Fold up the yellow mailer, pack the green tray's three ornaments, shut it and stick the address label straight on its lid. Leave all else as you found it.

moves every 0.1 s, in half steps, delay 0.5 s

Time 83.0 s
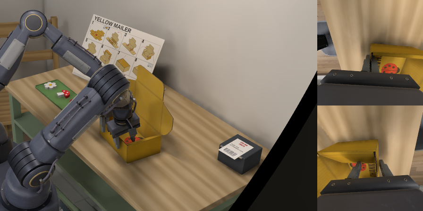C531 R489778642506597524415517450055e478673566 L467780665501600501584499554002e403677675

R508494456470502516500 L493506507
R513492453476504513500 L490506512
R515496460483504507500
R515502471491504504500
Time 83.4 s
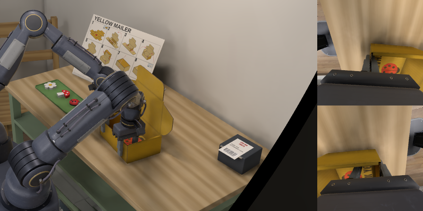C531 R491784637493600499416493446048e484681572 L468780665501600501584499553003e403677675

R509506482
R507512482494502499500
R504516481492502500500
R500522480489504504500
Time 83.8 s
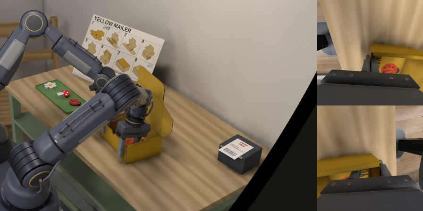C531 R491783631481597482418474448049e486685576 L468780664501600500585499553003e403677675

R496526478487504509500
R494528479486504511500
R492526481487504509500
R490530482487504509500
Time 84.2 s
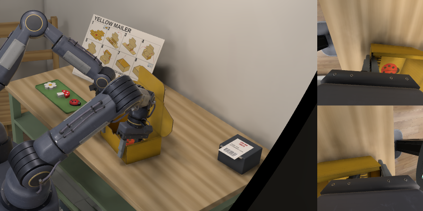C531 R491783630479596481419472448049e487686576 L468780664501600500585499552003e403677675

hold
hold
L500500500500500500500
hold
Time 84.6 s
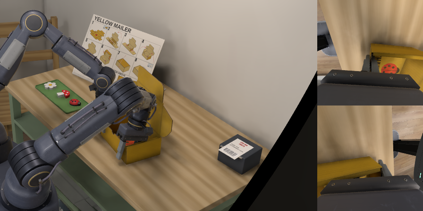C531 R490785629475594478420467449050e489688577 L468780664501600500585499552003e403677675

L498500500
R488528482
L500500498500500500500
hold
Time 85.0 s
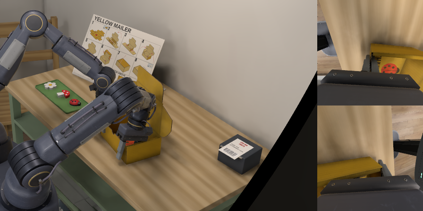C531 R490785629475594477420467450050e488689578 L468780664501600500585499552002e403677675

hold
hold
hold
hold
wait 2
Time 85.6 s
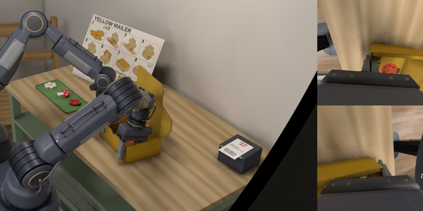C531 R490785629476594477420467450049e488688578 L468780664500600499586500551002e404678675

hold
R493508497496502503500 L500500498500500500523
R494486511503502495500
R488448512511504492500
R483416505515508493500 L498492498502498500500
R483402497519510494500 L493456507502494498500
R490406492521510494492 L486420521502494498540
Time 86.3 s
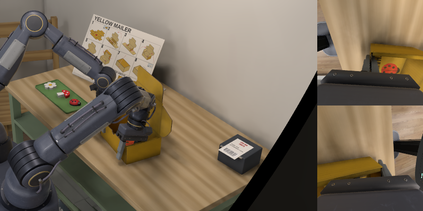C531 R490785629476594477420467450049e488688578 L468780664500600499586500551002e404678675

R513412483522508496500 L470422545500492500534
R538426474520504498500 L456448568500488500500
R559438470516500501500 L447474586500482500500
R569446466515498501500 L443494593500480500500
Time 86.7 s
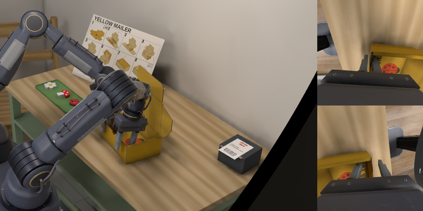C531 R487773631482597487416477451048e484681573 L468778664500600500585500552019e403677675

R572452464515498501500 L441504595498480500500
R575452465514498499500 L439504597500478502500
R573452480514496499500 L441502597500480502500
R577450497516496501500 L440504599500480500500
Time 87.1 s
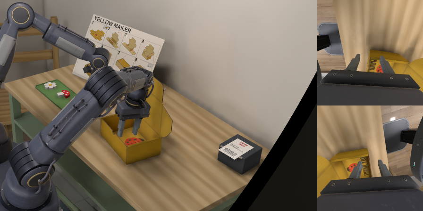C531 R492755627484599503413487452042e477670558 L461764676501600500581499559059e392671676

R574452522516498501500 L440504599500480500500
R567456542515498501500 L443504595500480500500
R567458552514498499500 L443510593500480500500
R561462549514498499500 L449520581500480500500
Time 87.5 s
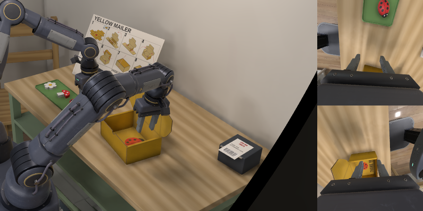C531 R508745620483598513414492450040e476670549 L449764696500600500571500571059e381670680

R536476530 L467536551
R512490510504500499500 L486546521
L494534503
hold
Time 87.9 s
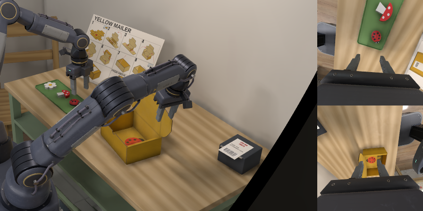C531 R524735626482595524415497447040e482675552 L436765717501600499560500580059e375671684

R498500498500500500500
R500500498
hold
hold
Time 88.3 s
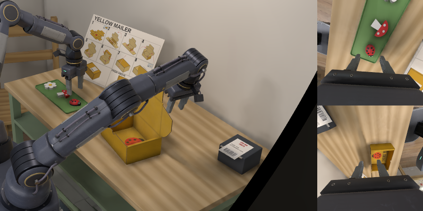C531 R531731632481594528416500446040e487680559 L431772727501600499554501584059e374675688

hold
hold
L498498498
hold
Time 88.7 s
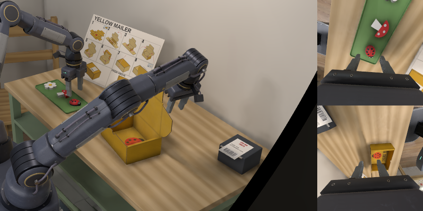C531 R531731632481594529416500446040e487680559 L430774727500600499554500584059e374675689

hold
R498498498
hold
L498518498500498500497
L500554498
L500570498
L500560498
L498536498
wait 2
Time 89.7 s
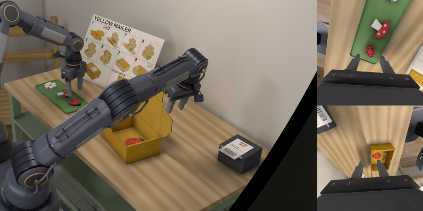C531 R531731631481594529416500446040e487680559 L430775726500600499554500584059e374676689

hold
L500500498500500500460
L500500498500500500460
L500500498500500500460
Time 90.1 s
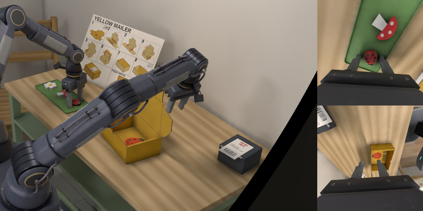C531 R531731631481594529416500446040e487680559 L430788726500600499553501585056e378681693

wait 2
L498500498500500500460
L498500498500500500490
L498500498500500500490
L498500498500500500490
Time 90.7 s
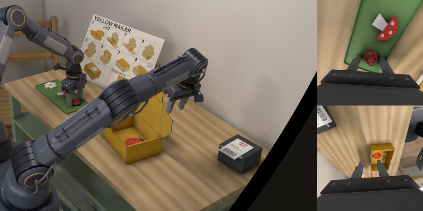C531 R531731631481594529416500446040e487680559 L430788726500600500553500585051e378681693

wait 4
L500456500
L500412498
L505388493
L511400482
L533426459500502500500
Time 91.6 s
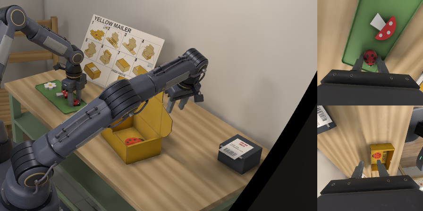C531 R531731631481594529416500446040e487680559 L430788726500600500553500585038e378681693

L551456435
L562480421500504500500
L565492416
L565498416498502500500
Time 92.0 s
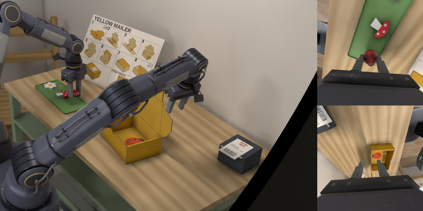C531 R531731631481594529416500446040e487680559 L430773726500600500553500585038e374675688

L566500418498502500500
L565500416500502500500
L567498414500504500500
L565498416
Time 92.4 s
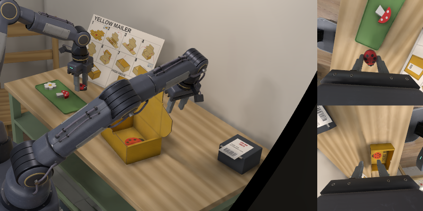C531 R531731631481594529416500446040e487680559 L440762714500600500555500584038e376670682

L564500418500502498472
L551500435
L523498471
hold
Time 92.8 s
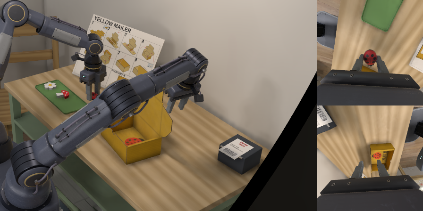C531 R531731631481594529416500446040e487680559 L455762696500600500556500583038e386671679

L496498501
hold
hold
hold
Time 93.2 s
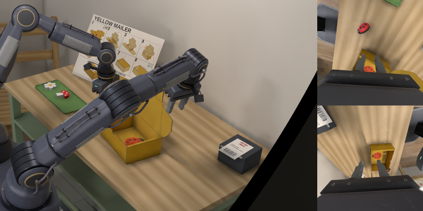C531 R531731631481594529416500446040e487680559 L468762680500600500557500582028e396672674

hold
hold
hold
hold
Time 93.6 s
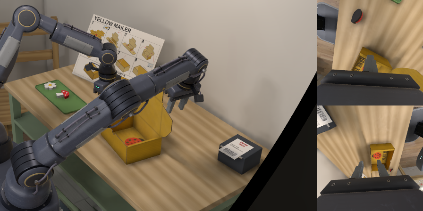C531 R531731631481594529416500446040e487680559 L469762679500600500557500582000e396672674

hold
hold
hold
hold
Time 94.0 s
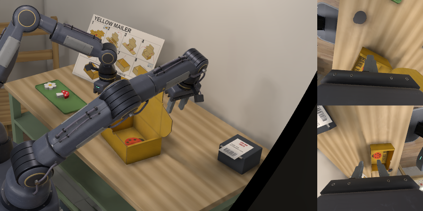C531 R531731631481594529416500446040e487680559 L469762679500600500557500582000e396672674

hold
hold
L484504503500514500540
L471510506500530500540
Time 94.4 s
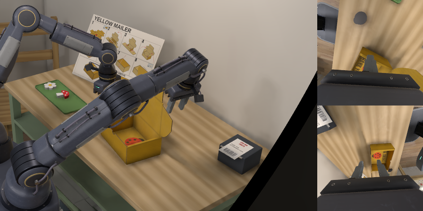C531 R531731631481594529416500446040e487680559 L469762679500600500557500582000e396672674

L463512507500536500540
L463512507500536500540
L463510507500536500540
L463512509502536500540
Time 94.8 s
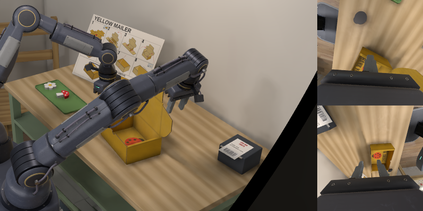C531 R531731631481594529416500446040e487680559 L469762679500600500557500582000e396672674

L463512509502536500530
L463512507500536500500
L463512507500536500500
L463510507500534500500
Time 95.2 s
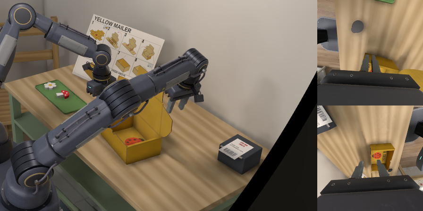C531 R531731631481594529416500446040e487680559 L462765681500600499575500566015e392671677

L463512507500536500500
L463512509500536500500
L465510509500536500500
L463510507500536500500
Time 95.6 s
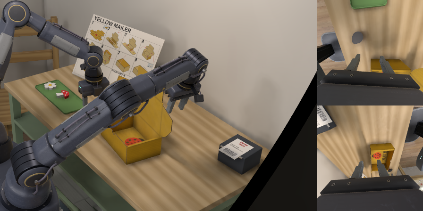C531 R531731631481594529416500446040e487680559 L456767682500600500589500546059e386671679

L463512507500534500500
L467512506500532500500
L478506504500520500500
L490500502500508500500
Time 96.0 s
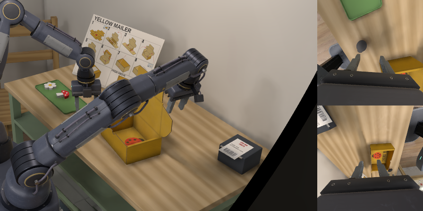C531 R531731631481594529416500446040e487680559 L447770684500600500598500518059e380670681

hold
hold
L498526498500500500489
L496554499500502500500
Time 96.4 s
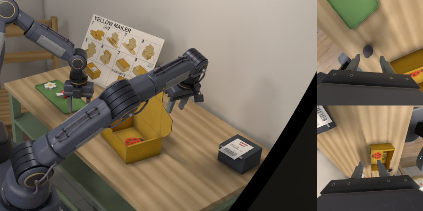C531 R531731631481594529416500446040e487680559 L440773686500600500600500492059e375670682

L496560499
L496548499
L498534498
L498526498
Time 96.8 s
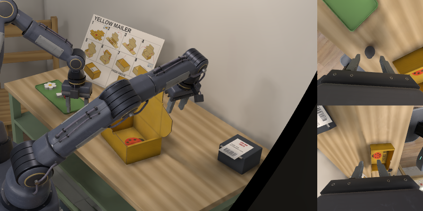C531 R531731631481594529416500446040e487680559 L439773686500600500599500489059e374670682

hold
L498504498500502500500
hold
L498500500500500500460
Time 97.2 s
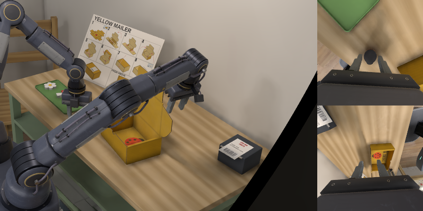C531 R531731631481594529416500446040e487680559 L438785686500600500599500488048e379674686

L498498500500500500460
L498498500500500500460
L500498498500500500460
hold
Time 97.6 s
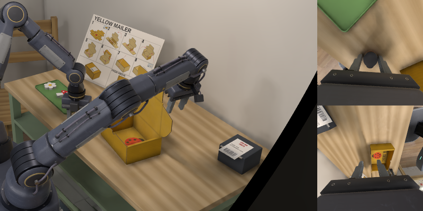C531 R531731631481594529416500446040e487680559 L438788686500600500599500487048e381676687

hold
hold
hold
hold
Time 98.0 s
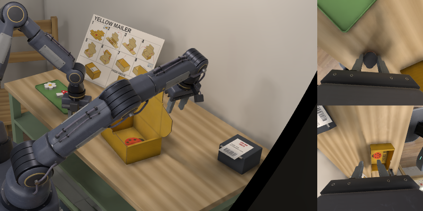C531 R531731631481594529416500446040e487680559 L438788686500600500599500487039e381676687

hold
L498454500
L500410500
L503390495
L512398489500498500500
L528422478500486500500
L545456467500474500500
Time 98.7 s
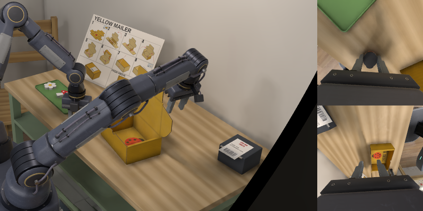C531 R531731631481594529416500446040e487680559 L438788686500600500599500487038e381676687

L561480456500466500500
L570492450500462500500
L573498447500462500500
L573500447500464498500
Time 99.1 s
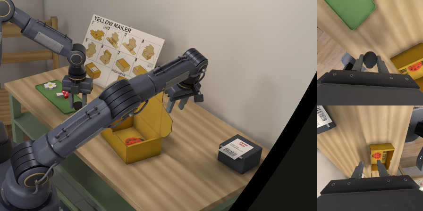C531 R531731631481594529416500446040e487680559 L440766685500600500599500489038e373668680

L571500447500464498500
L571498445500462500500
L573498445500460500500
L572500449500462498500
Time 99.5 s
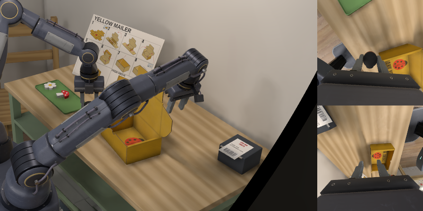C531 R531731631481594529416500446040e487680559 L454762676500600500599500514038e381668678

L575500447500462498500
L571498447500464500500
L573498447500464500500
L570498450502464500500
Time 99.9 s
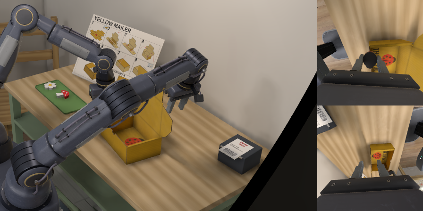C531 R531731631481594529416500446040e487680559 L469762664499600500591501541038e396672673

L559498456502468498500
L545498467500476498500
L523500481500486498500
L505500495
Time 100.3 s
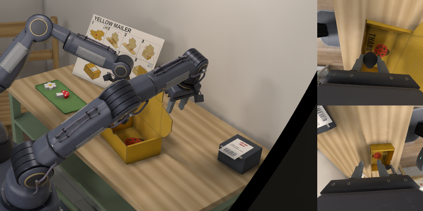C531 R531731631481594529416500446040e487680559 L486762653500600500577501564038e410677666

L498498500
hold
L498504500
L501534496498502500500
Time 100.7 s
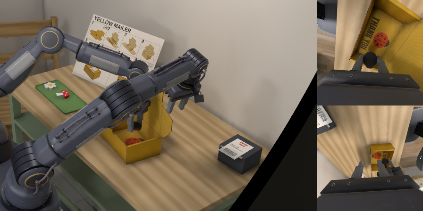C531 R531731631481594529416500446040e487680559 L498762645500600500561500579038e422683657

L503566493500504500500
L503580495500504500500
L500574498
L498564498
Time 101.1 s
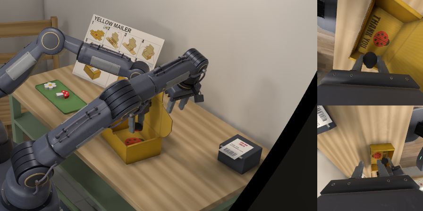C531 R531731631481594529416500446040e487680559 L498762644500600500561499579038e423683656

L496554499
L498538500
L498526502500500500511
L498512500
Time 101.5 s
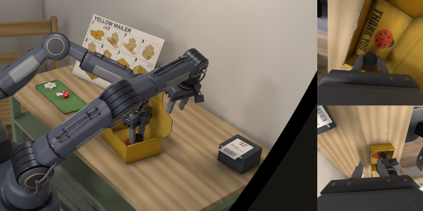C531 R531731631481594529416500446040e487680559 L499776643500600500563500578038e426688656

hold
hold
hold
hold
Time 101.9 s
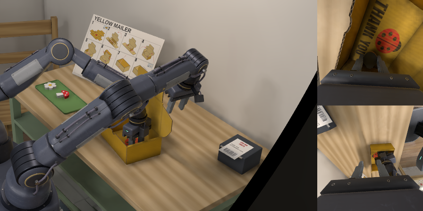C531 R531731631481594529416500446040e487680559 L499786643500600500563500578038e429693656

hold
L496498501
L496498503
L496498503
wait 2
L498452500
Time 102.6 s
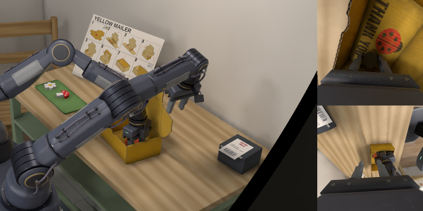C531 R531731631481594529416500446040e487680559 L499787643500600500563500578049e430694656

L496406501
L490384502
L480398510500498500527e465460511
L461422532500490500500
L442450560500482500500
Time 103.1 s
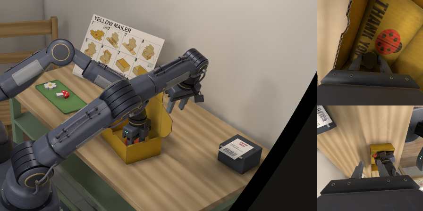C531 R531731631481594529416500446040e487680559 L499787644500600500563500578049e430694656

L431478576500474500500
L430496583500470500500
L429504585500470500500
L429504585500470500500
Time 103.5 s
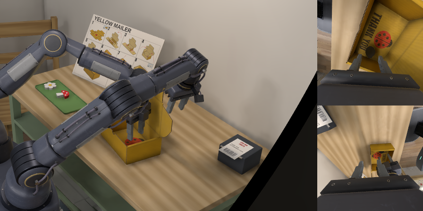C531 R531731631481594529416500446040e487680559 L497767644500600500562500578049e423685657

L427502587500470500500
L429502585500470502500
L427504587500468502500
L429504585500468500500
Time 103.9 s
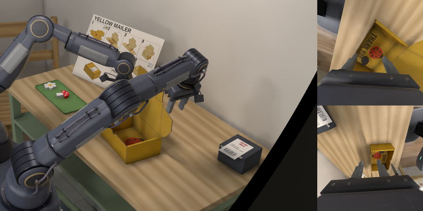C531 R531731631481594529416500446040e487680559 L484760659501600500548500588076e410676665

L431504585500470500500
L431502585500470500500
L431502585500470500500
L427504587500470500500
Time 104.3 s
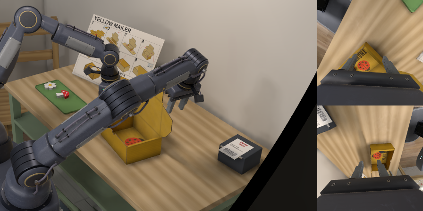C531 R531731631481594529416500446040e487680559 L469761678500600500527500596076e397671671

L429504585500470500500
L429504585500470500500
L429502587500470500500
L429504585500470502500
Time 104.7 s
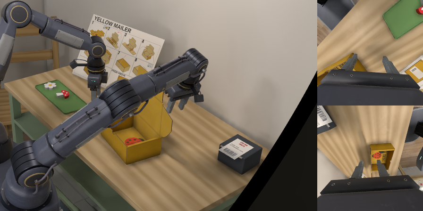C531 R531731631481594529416500446040e487680559 L455762696500600500504500600076e387669675

L431504585502470502500
L429504585502468500500
L432510580500470500500
L440520571500474500500
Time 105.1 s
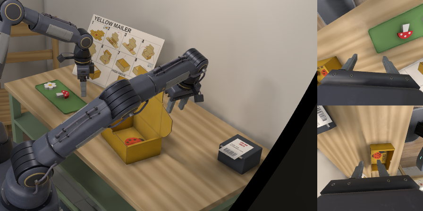C531 R531731631481594529416500446040e487680559 L439763714501600500481500598076e379668679

L464536544500484500500
L485546517
L496532503
L498512498
